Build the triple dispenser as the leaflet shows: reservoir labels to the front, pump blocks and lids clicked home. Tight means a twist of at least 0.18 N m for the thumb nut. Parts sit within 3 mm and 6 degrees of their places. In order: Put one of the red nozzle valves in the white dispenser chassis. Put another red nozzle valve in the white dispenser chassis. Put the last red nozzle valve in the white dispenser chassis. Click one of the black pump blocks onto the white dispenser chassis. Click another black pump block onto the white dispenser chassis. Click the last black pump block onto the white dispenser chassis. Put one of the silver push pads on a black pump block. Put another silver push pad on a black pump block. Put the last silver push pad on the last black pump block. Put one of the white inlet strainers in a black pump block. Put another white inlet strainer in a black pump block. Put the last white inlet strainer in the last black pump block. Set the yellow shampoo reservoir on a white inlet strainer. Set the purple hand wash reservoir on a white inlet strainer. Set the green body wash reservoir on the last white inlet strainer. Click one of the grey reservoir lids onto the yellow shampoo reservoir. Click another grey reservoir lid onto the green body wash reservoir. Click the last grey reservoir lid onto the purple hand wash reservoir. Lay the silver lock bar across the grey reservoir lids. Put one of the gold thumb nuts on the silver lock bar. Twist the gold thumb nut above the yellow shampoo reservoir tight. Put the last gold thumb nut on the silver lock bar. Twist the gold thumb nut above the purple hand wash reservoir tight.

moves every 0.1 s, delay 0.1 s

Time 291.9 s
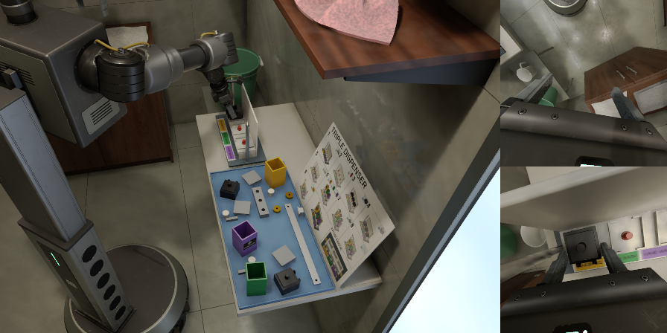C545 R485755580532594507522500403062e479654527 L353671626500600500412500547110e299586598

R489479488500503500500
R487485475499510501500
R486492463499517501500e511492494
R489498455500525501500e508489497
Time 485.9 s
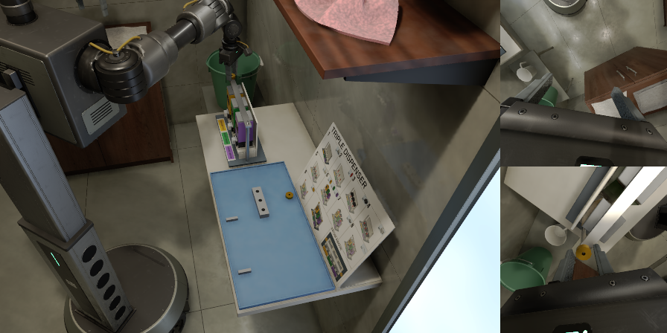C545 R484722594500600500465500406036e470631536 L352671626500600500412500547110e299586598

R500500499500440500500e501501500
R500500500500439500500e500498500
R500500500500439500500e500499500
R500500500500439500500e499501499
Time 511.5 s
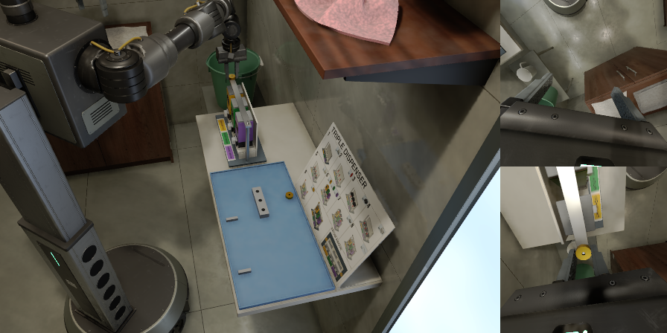C545 R484723594500600500403500475027e468636537 L352671626500600500412500547110e299586598

hold
R500498500500499500500
R500492500
R501486498
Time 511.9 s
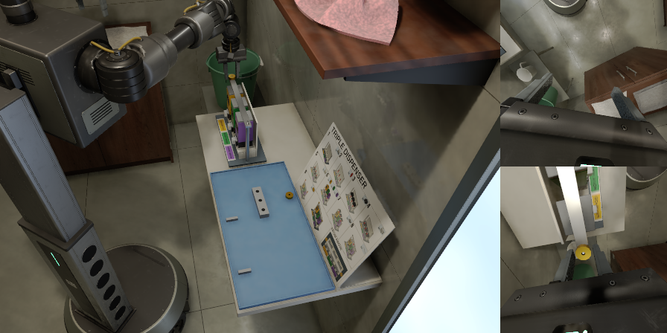C545 R484722594501600500403501474034e468636537 L352671626500600500412500547110e299586598

R505481489
R511480478500498500500e543474477
R519484464500496500500e554473465
R523492451500493501500e558480455
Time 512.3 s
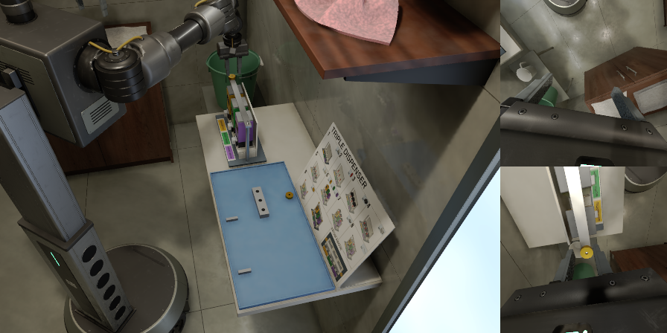C545 R486716591501600500404501473034e478629532 L352671626500600500412500547110e299586598

R525499446500490501500
R525503447500488501500
R524506447500487500500
R523508449499486500500
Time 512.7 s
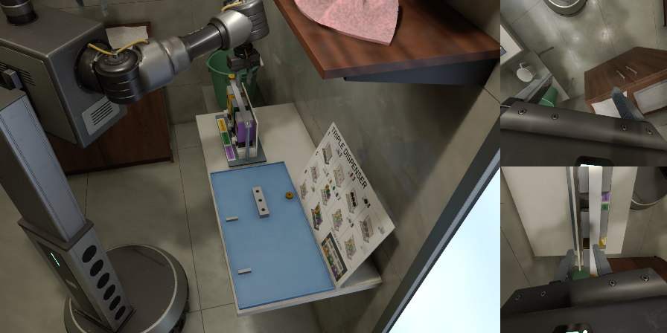C545 R497715567501600501409501459034e500623513 L353671625500600500412500547110e299586598

R524510448499486500500
R524511448499487501500e525499455
R525513447500487501500e523501452
R524513449500487500500e520506452
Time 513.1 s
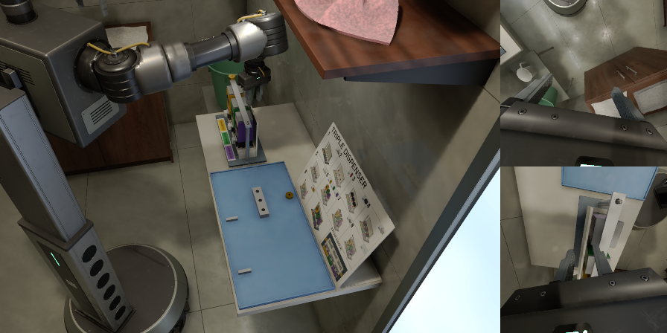C545 R507719546500600500419501442034e512623493 L352671626500600500412500547110e299586598

R525515448500486500500
R523514450500486500500
R523516449499487500500
R523517451500487500503
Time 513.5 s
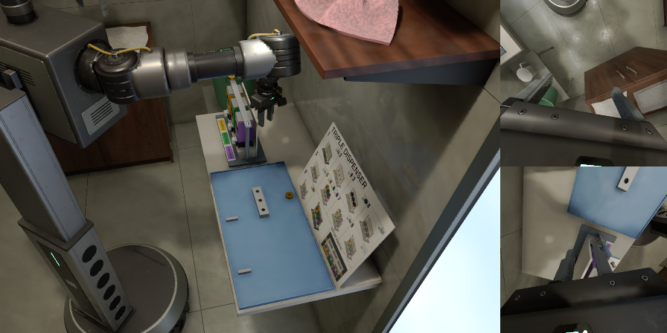C545 R517725524500600501432501427034e519626473 L353671626500600500412500547110e299586598

R524520450500487500500
R523521451500487500500
R523524451500486500500
R522526454500486500500
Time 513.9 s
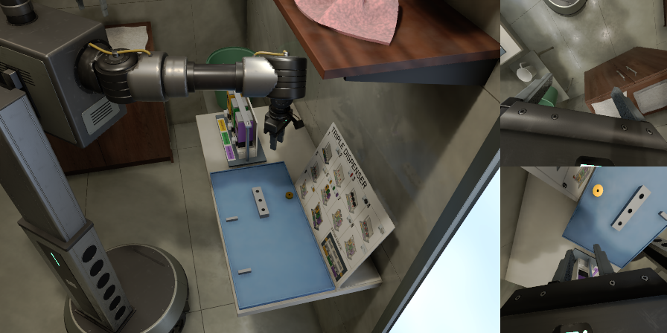C545 R525732506500600500445500416037e521630454 L352671626500600500412500547110e299586598

R521531456500487499500
R519534461500488499500e497518477
R516540466500490500500
R513543472500492500500
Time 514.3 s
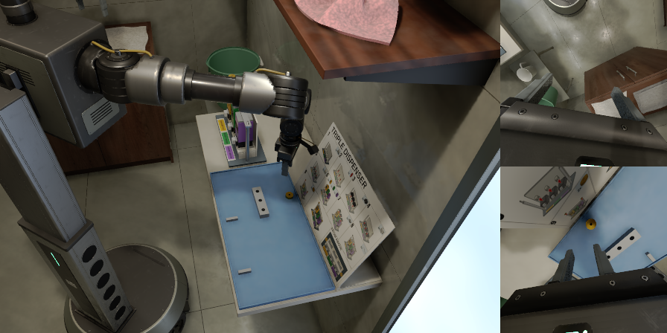C545 R534745488500600501462501407037e521635442 L352671625500600500412500547110e299586598

R508541483500494500500
R504534492
R501525498500499499500
R499515500
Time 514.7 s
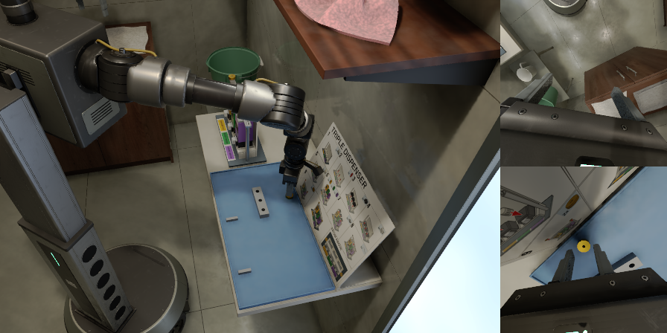C545 R537763479499600500471500404037e520644444 L353671626500600500412500547110e299586598

R499507501
R500503500
hold
hold
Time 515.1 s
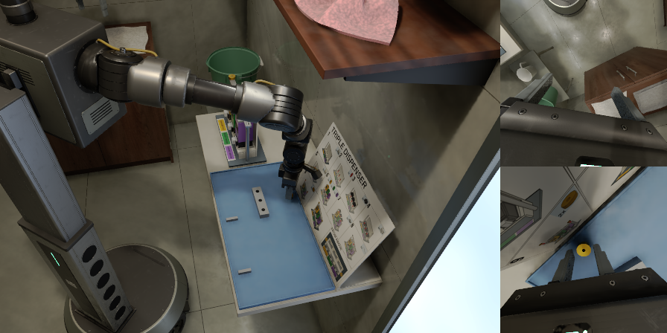C545 R537766479500600500471500404037e519647446 L352671626500600500412500547110e299586598

hold
R500505500
R499509499
R499508499
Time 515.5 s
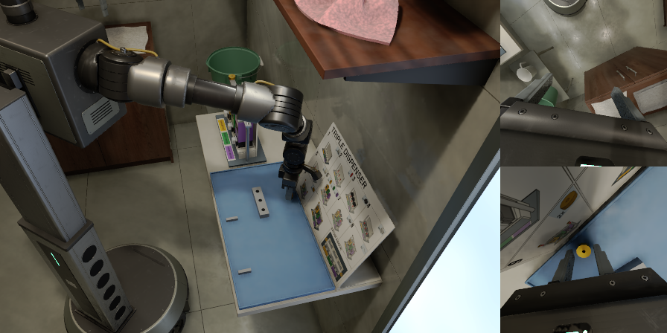C545 R537767479500600500471500404037e519647446 L352671626500600500412500547110e299586598

R500504500
R500503500
R500504500500500500479
hold
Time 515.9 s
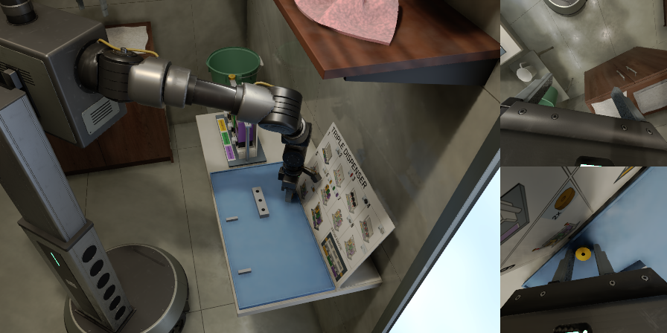C545 R537770479500600500471500404037e519649448 L352671626500600500412500547110e299586598

hold
hold
R500499500
R500493500
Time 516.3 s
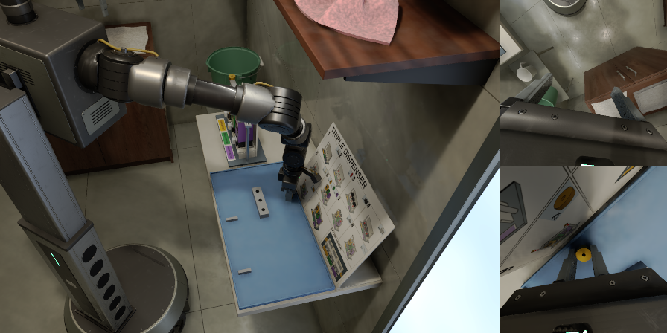C545 R537770479500600500471500404026e519649448 L352671626500600500412500547110e299586598

R499486501500498500500
R495478505500492500500
R491472510500485500500
R489471513500476500500
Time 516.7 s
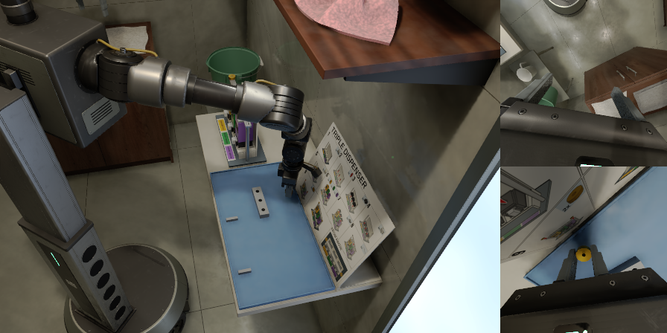C545 R536763481501600500478500402026e519646446 L353671626500600500412500547110e299586598

R488474514500469501500
R488477514500465501500
R489480513500464500500
R490482512500464500500
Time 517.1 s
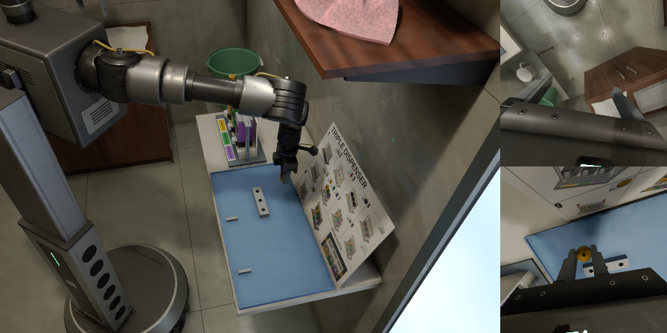C545 R531753486500600501522501403026e520639444 L352671626500600500412500547110e299586598

R489481512500464500500
R489481513500465500500
R489482513500465500500
R489482513500465500500
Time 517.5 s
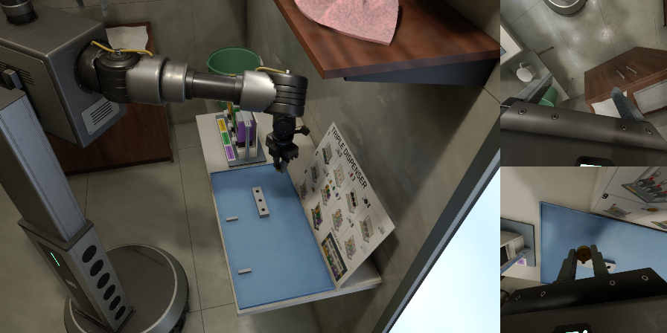C545 R527745492500600501568501426026e521636445 L352671626500600500412500547110e299586598

R489482513500465500500
R489481513500464500500e501496506
R489482513499465500500
R488482513499465500500
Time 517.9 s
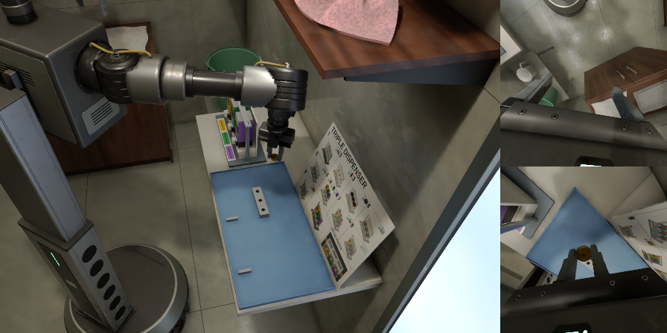C545 R523738497500600501595500469026e521633447 L352671626500600500412500547110e299586598

R488482514500465501500
R488482514500464501500
R488482514500464500500
R488483513500465500500
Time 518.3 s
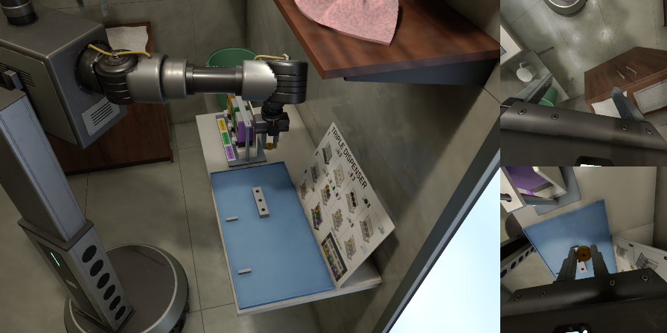C545 R518730503499600500598501520026e521630450 L352671626500600500412500547110e299586598

R488483514500465500500
R488483514500464500500
R488484514500464500500e499486515
R487485515500465500500e498487518
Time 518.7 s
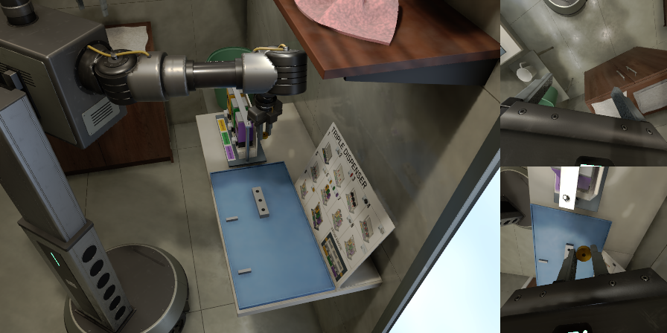C545 R513723509500600500575500566026e521626455 L352671626500600500412500547110e299586598

R487485516500465500500
R486486516499465500500
R485486518499465500500
R484489520500468500500
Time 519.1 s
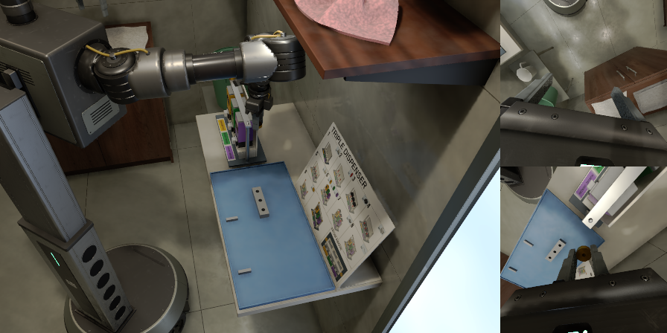C545 R508717515500600499534501594026e521621462 L352671626500600500412500547110e299586598

R483492521500473500500
R484500518500481500500
R488508514500489501500
R494512507
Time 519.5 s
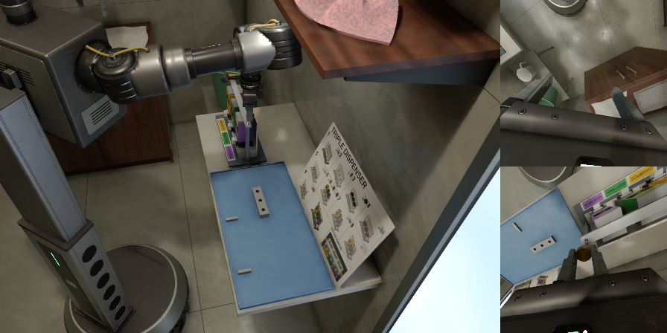C545 R502715523500600499501501600026e519619472 L352671626500600500412500547110e299586598

R498511502500499500500
hold
hold
R500500500
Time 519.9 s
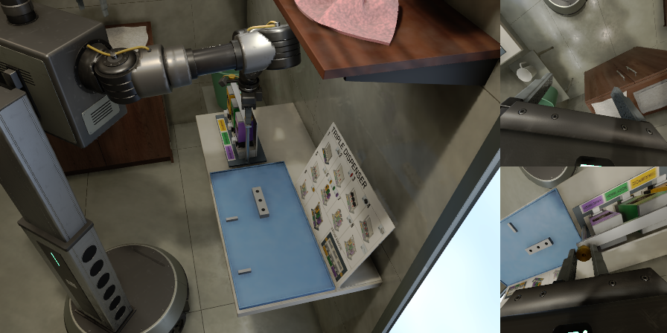C545 R500719524500600499497501600026e518621475 L353671626500600500412500547110e299586598

hold
hold
hold
hold
R498499499
